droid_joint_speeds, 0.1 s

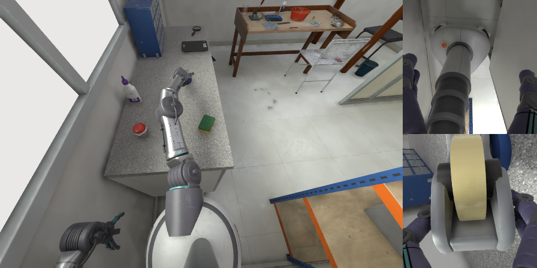R joints 135 65 -102 42 92 -37 125, 43 -771 105, 11 -82 -57, -24 53 -81, 51, tips 0 -30 96, 8 33 97, -8 33 96. L joints 108 2 77 97 107 76 1, 272 -49 6, 0 0 -100, 0 -100 0, 83, tips 0 50 96, 8 -49 97, -8 -49 97. Torso joints 241. Camera -25 -70 595, -4 -52 -85, -100 8 0

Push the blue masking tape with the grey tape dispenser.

[0.20, -0.48, 0.04, 0.87, 0.15, -0.12, -0.66, 0.56, 0.000, 0.000, 0.000, 0.000, 0.000, 0.000, 0.000, 0.000, 0.000, 0.00, 0.00, 0.00, 0.00, 0.00, 0.00, 0.00, 0.00, 0.000, 0.000, 0.000, 0.000, 0.000, 0.000, 0.000, 0.000, 0.000, 0.000]
